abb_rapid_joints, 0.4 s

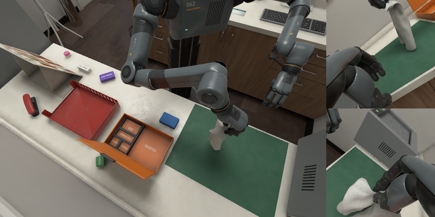R joints 46 37 -33 108 58 -79 8, 594 -41 241, 1 1 -100, 64 77 1, 0, tips 17 38 122, 24 53 125, 6 55 125, -13 47 121. L joints -6 77 -15 134 60 -33 8, 490 223 147, 20 -17 -97, -75 61 -26, 36, tips 17 -21 123, 26 -73 125, 6 -73 125, -15 -73 121. Torso joints 796. Base. Camera 747 -298 800, -45 5 -89, 22 97 -5
T_ROB_R: MoveAbsJ [46.3,36.9,-33.3,108.2,57.8,-79.5,7.9], vmax, fine, tool0;
T_ROB_R: g_MoveTo 0.0;
T_ROB_R: Set_thumb [17.1,37.5,122.5];
T_ROB_R: Set_index [24.0,52.6,125.5];
T_ROB_R: Set_middle [5.6,54.9,125.2];
T_ROB_R: Set_ring [-12.6,47.2,120.6];
T_ROB_L: MoveAbsJ [-6.2,76.8,-15.0,133.5,59.8,-32.7,8.1], vmax, fine, tool0;
T_ROB_L: g_MoveTo 36.2;
T_ROB_L: Set_thumb [16.7,-20.5,123.3];
T_ROB_L: Set_index [25.9,-73.3,124.7];
T_ROB_L: Set_middle [5.6,-73.1,124.9];
T_ROB_L: Set_ring [-14.9,-73.4,121.3];
Set_torso [796.2];
Set_base [0.0,0.0,0.0];

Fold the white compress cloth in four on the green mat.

T_ROB_R: MoveAbsJ [49.6,29.4,-39.9,97.2,52.8,-73.6,7.4], vmax, fine, tool0;
T_ROB_R: Set_thumb [21.7,70.6,105.6];
T_ROB_R: Set_index [22.0,28.1,113.3];
T_ROB_R: Set_middle [5.6,41.6,118.2];
T_ROB_R: Set_ring [-12.8,47.6,120.9];
T_ROB_L: MoveAbsJ [-6.3,76.8,-15.0,133.5,59.8,-32.7,8.2], vmax, fine, tool0;
T_ROB_L: g_MoveTo 36.0;
T_ROB_L: Set_thumb [16.8,-20.7,123.3];
T_ROB_L: Set_index [25.6,-72.7,124.6];
T_ROB_L: Set_ring [-14.7,-73.4,121.3];
